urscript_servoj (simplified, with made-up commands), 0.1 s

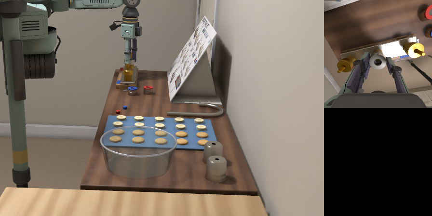R joints -71 112 86 93 68 92 -153, 712 189 93, 0 0 -100, -77 -63 0, 43. Torso joints 618. Base. Camera -377 -1419 558, 59 74 -33, 79 -61 5
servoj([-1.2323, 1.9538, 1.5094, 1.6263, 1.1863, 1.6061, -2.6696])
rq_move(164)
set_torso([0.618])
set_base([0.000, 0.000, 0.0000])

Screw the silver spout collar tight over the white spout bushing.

servoj([-1.2322, 1.9513, 1.5125, 1.6283, 1.1891, 1.6024, -2.6697])
rq_move(187)
set_base([0.000, 0.000, -0.0002])
